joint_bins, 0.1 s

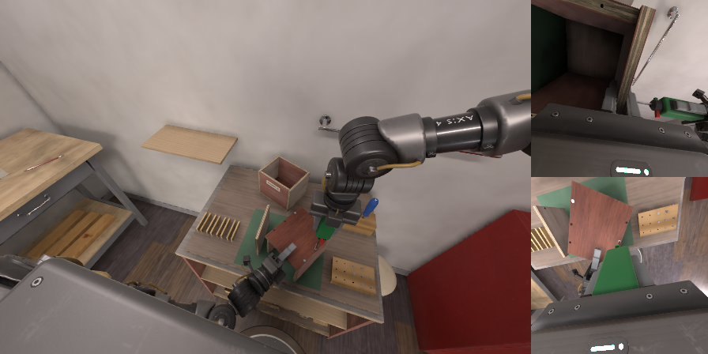R joints 108 6 -113 112 -64 8 14, 435 -52 316, 0 0 -100, 3 -100 0, 42. L joints 6 22 -79 99 49 0 -75, 417 24 161, 87 -48 0, 0 0 100, 11. Torso joints 909. Base. Camera 124 25 805, 66 21 -72, 30 -95 0

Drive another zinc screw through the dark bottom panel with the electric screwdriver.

128 128 128 128 128 128 128 73 128 128 128 128 128 128 128 0 128 128 128 128
